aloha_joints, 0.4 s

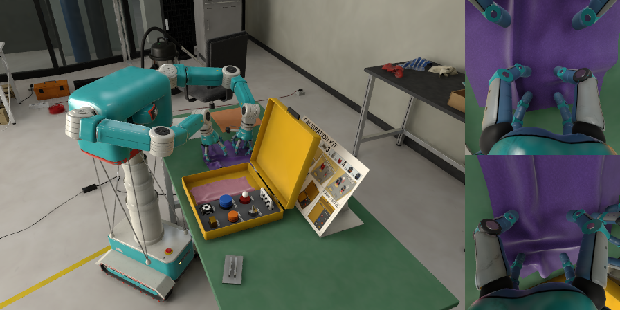R joints 87 0 -79 80 68 -73 105, 374 168 25, 19 22 -96, 98 -11 17, 96, tips 0 -55 123, 54 0 123, 0 55 124, -54 0 123. L joints 72 57 -75 91 -82 81 -136, 464 249 19, -18 -12 -98, -98 5 18, 52, tips 0 32 123, 32 0 123, 0 -34 124, -38 0 124. Torso joints 384. Base. Camera 1100 -1032 952, -39 73 -56, 89 46 -1
[1.256, 0.993, -1.304, 1.589, -1.425, 1.408, -2.373, 0.41, 0.000, 0.032, 0.123, 0.032, 0.000, 0.123, 0.000, -0.034, 0.124, -0.038, 0.000, 0.124, 1.522, 0.004, -1.376, 1.402, 1.178, -1.282, 1.825, 0.76, 0.000, -0.055, 0.123, 0.054, 0.000, 0.123, 0.000, 0.055, 0.124, -0.054, 0.000, 0.123, 0.384, 0.000, 0.000, 0.000]

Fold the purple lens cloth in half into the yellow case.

[1.249, 0.996, -1.306, 1.577, -1.425, 1.408, -2.386, 0.35, 0.000, 0.028, 0.123, 0.028, 0.000, 0.123, 0.000, -0.028, 0.124, -0.029, 0.000, 0.123, 1.518, -0.003, -1.378, 1.402, 1.166, -1.272, 1.835, 0.76, 0.000, -0.054, 0.123, 0.054, 0.000, 0.123, 0.000, 0.055, 0.123, -0.055, 0.000, 0.123, 0.384, 0.000, 0.000, -0.001]
